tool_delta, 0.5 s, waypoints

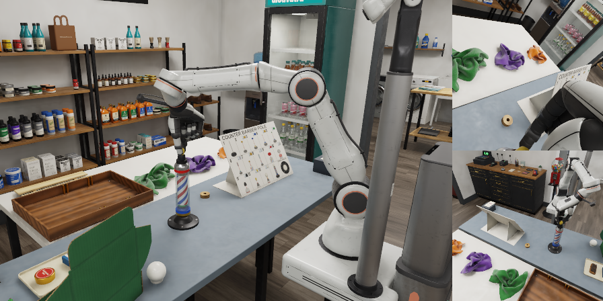R -157 409 1241, 0 100 0, 24 0 97, 6, tips 20 47 176, 23 85 178, 10 64 89, -14 61 79, -31 59 72. Base. Camera 714, 0 32 95, 100 -1 0

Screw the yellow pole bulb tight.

R499499500500499549494t505515495i502483495m500499500r500500500l501500500 B500500500
